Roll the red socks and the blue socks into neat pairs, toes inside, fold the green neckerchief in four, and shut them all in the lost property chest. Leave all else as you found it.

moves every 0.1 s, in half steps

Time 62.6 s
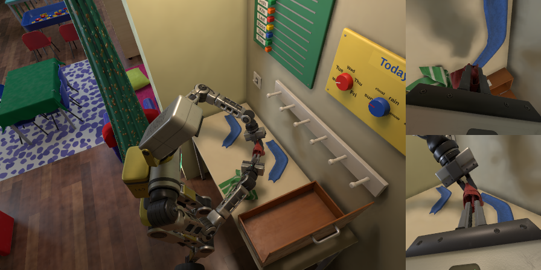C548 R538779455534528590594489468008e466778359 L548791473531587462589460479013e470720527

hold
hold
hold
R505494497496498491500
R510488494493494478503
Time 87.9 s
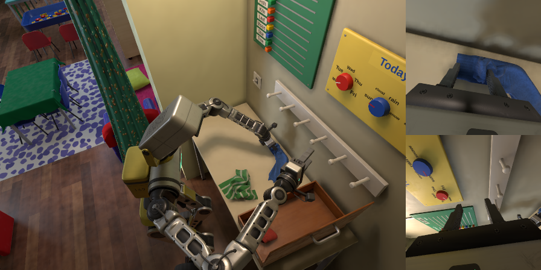C548 R574692391571500570505600494051e487697298 L570815498543589516536500407060e487732509

L498508508
L500510502
hold
L498506500
L500506500502500500489
hold
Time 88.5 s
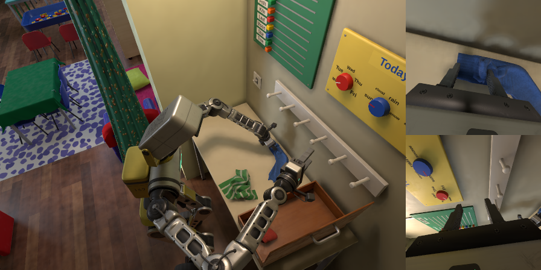C548 R574692391571500570505600494051e486697298 L570816498543589516536499407055e486733509

hold
hold
L497504503502500502486
hold
hold
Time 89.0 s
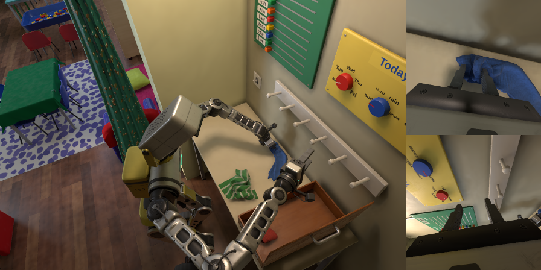C548 R574692390571500570505600495051e486697298 L570816498543589516536500407035e487733509

L498506502500500500486
hold
L497504503
hold
L498504502502500502487
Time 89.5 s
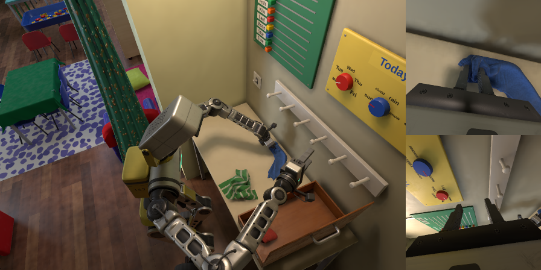C548 R574692390571500570505600495051e486697298 L570816498543589516536499407021e486733509

hold
hold
L500504502
L500504502500500500495
L500504502500500500495
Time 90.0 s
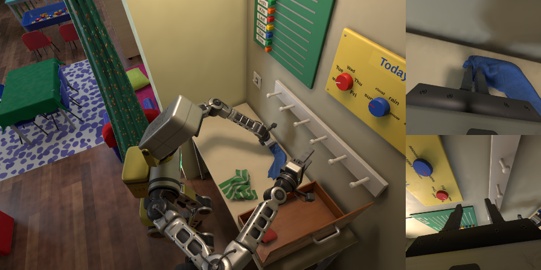C548 R574692390571500570505600495051e486697298 L570816498543589516536499407008e486733509

hold
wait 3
R500508508496498499500 L498490498502498500500
R500520516491496496504 L497472493502496498500
R500542537479492491500e521510517 L498444489503492497500e501468515
R500566555468486487509 L496416483505488495500
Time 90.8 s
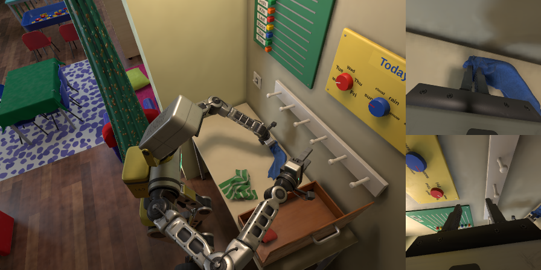C548 R574697394569503572509599487055e489698300 L570810497543588519539500408008e486730511

R495590575457480480500 L492392480508482492500
R489606586453476473506 L488380479511476488500
R480616590449472470500 L486374480511470486500e502452509
R474618588450470468505 L481374483513468487500e508452500
R468614587453466465500 L474376488514468485500e506454499
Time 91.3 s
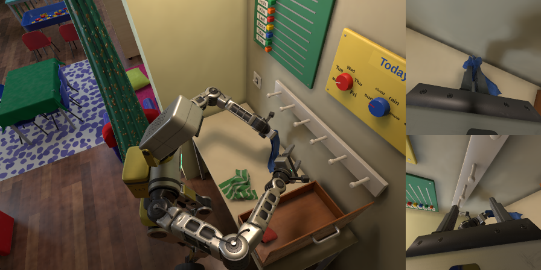C548 R570724416554521581539580453071e499699314 L566779492546581537558504419008e486717515

R460616585455464463506 L469380491514466485500e507460495
R453614582455462461500 L464384496514466485500e508462494
R447612578458460460507 L462386497514466485500e508458492
R440610577461456456500 L460394497513468487500e511462486
R436608574465454455506 L459406493513472489500e512464484
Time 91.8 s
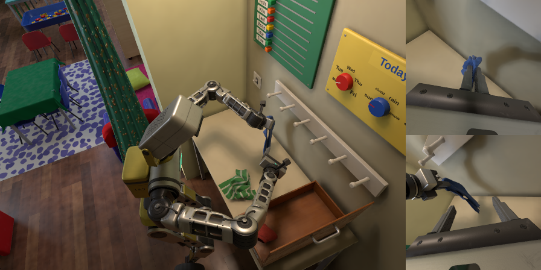C548 R557755438534538586580537452084e508707331 L557748490543568559580502440007e487706513

R438596566471456457500 L464424488510478490500e510454482
R443580555476462462500e511522558 L470440487508482494500e506446483
R457558537482472471500e506510544 L478458489505488495500e503456486
R470540526486480478500e505506534 L485474493503492497500e502472490
R484522515492490488500
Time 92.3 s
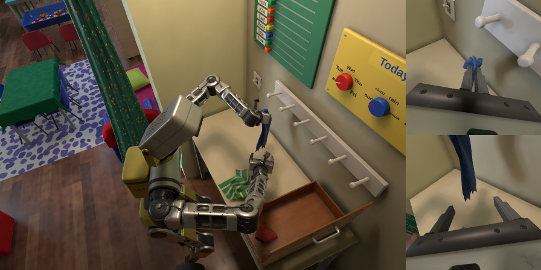C548 R544773451521546586597504474090e510713345 L550734488539561569587500451007e489696510

L498498500
hold
L500500500500498500500
hold
hold
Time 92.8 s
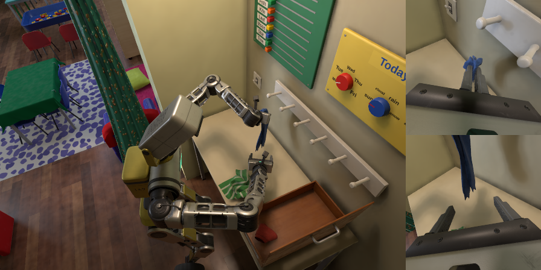C548 R543774452521547586597500476090e510714345 L549733487538561569588500452007e489695509

hold
hold
hold
hold
hold
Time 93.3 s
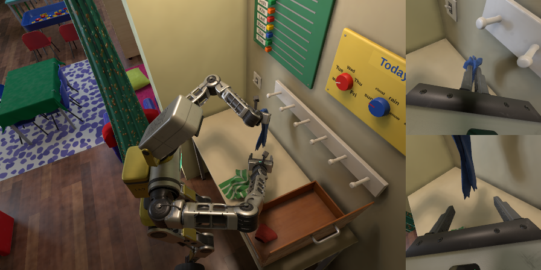C548 R543774452521547586597500476090e510714345 L549733487538561569588500452007e489695509

hold
hold
hold
hold
hold
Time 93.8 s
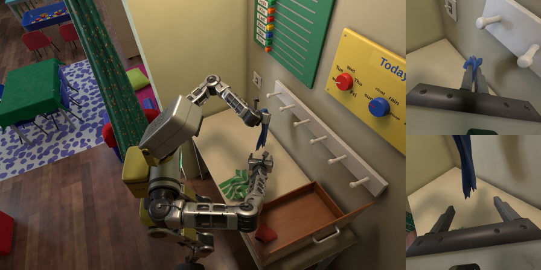C548 R543774452521547586597500476090e510714345 L549733487538561569588500452007e489695509

hold
hold
hold
R495500515500506500500
R489502532498516502500
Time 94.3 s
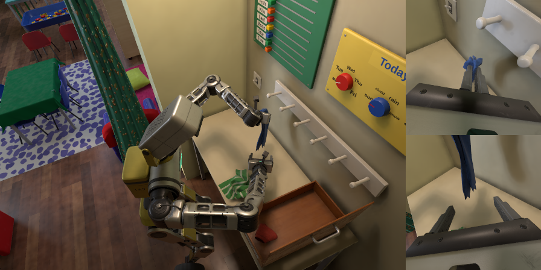C548 R543774453522547585597500475090e510715345 L549733487538561569588500452007e489695509

R479506557495530503500
R476506570493538503500
R480502561493536503500
R487498540496526501500e486550546
R494500519500514500500e491530523
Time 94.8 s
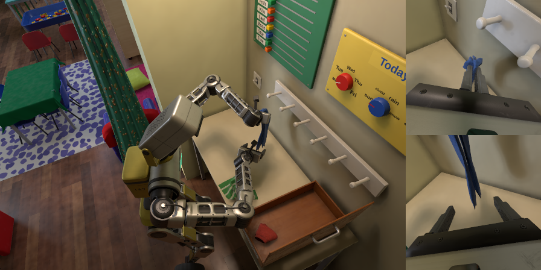C548 R538775467543552574586500449090e507733356 L549733488538561569588500453007e489695509

Re496512507
hold
hold
hold
hold
R507506506
